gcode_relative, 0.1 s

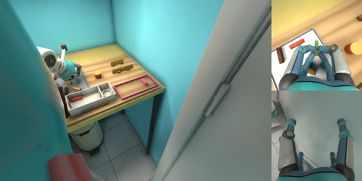R 189 -364 689, 73 16 -66, 38 -91 20, 126, tips 0 -73 123, 72 0 123, 0 72 123, -72 0 123. L 202 621 891, 44 49 -75, 88 -6 47, 15, tips 0 13 121, 10 0 120, 0 -15 121, -16 0 122. Base. Head 52 43. Camera 127 65 1236, 45 57 -68, 78 -62 0

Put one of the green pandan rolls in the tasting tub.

T2 G91 G1 X0.1 Y0.0 Z5.9 A0.0 B0.0 C0.0 S0.3
